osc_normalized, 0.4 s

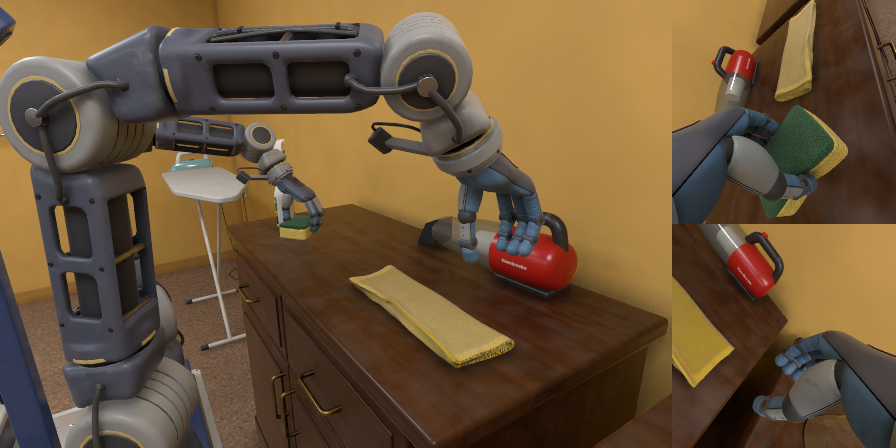R 588 -316 192, 0 0 -100, 100 0 0, 40, tips 13 13 105, 18 66 106, 3 66 105, -10 66 102. L 567 204 98, 0 0 -100, -62 78 0, 49, tips 14 -10 104, 17 -71 105, 3 -72 105, -11 -69 103. Camera 253 -606 348, 43 86 -28, 89 -46 -5

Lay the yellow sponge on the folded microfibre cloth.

[0.000, -0.001, 0.000, 0.000, 0.000, 0.000, 0.01, 0.000, 0.000, 0.000, 0.000, 0.000, 0.000, 0.000, 0.000, 0.000, 0.000, 0.000, 0.000, 0.144, -0.560, 0.027, -0.002, -0.001, 0.378, 0.11, -0.005, 0.015, 0.003, 0.000, -0.010, 0.000, 0.000, 0.000, 0.000, -0.001, 0.010, -0.005]
